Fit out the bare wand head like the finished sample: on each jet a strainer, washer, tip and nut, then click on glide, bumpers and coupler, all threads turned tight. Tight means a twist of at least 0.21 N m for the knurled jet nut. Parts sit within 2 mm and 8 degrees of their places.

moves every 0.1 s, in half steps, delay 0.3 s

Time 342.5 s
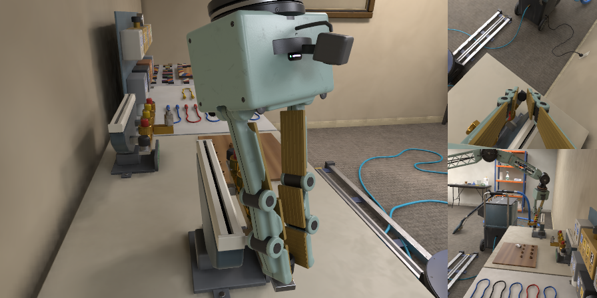C523 R523557319516596479422499437024e608435384

R500510500
R500502500
R500496500
R500494500
hold
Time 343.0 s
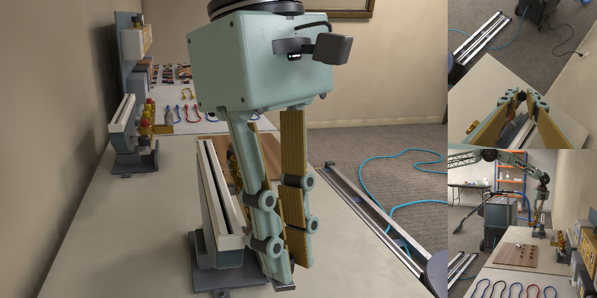C523 R523557319516596479422500437024e609435384

hold
R500494500500500498511
hold
R500494500500500500500
hold
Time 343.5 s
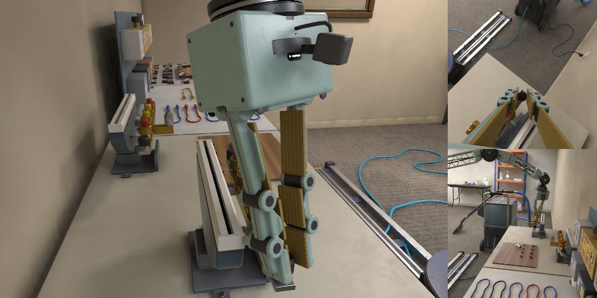C523 R523557319516596479422500437024e609435384

R502490502
R501466504
R501438513503498503500
R503420525509494506500
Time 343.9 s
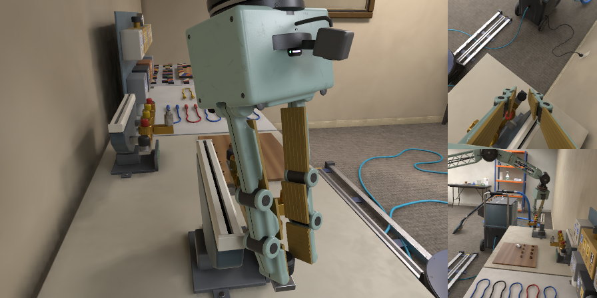C523 R523556319516596479422500437035e609435384

R508424549514490509500
R510442578515488514500
R513474601519488516500
R515498610521486517500
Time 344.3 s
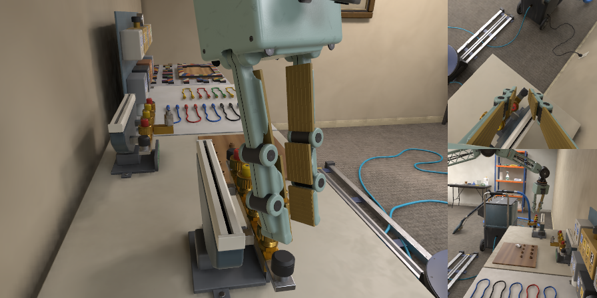C523 R523543322514598483424499435035e611426386

R515514610523484517500
R514522612524484520500
R514524612524484522500
R515526610525484524500
